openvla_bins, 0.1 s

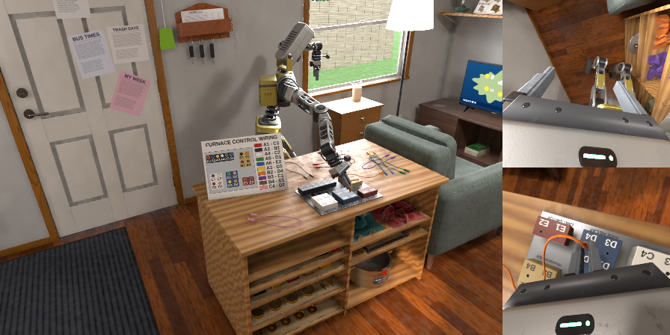R 475 90 1795, 51 86 5, -60 39 -70, 10. L 464 -651 2655, 5 89 45, -2 45 -89, 110. Base. Camera 990, -5 -89 -45

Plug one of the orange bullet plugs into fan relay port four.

128 130 129 128 128 128 0 128 128 128 128 128 128 255 128 128 128
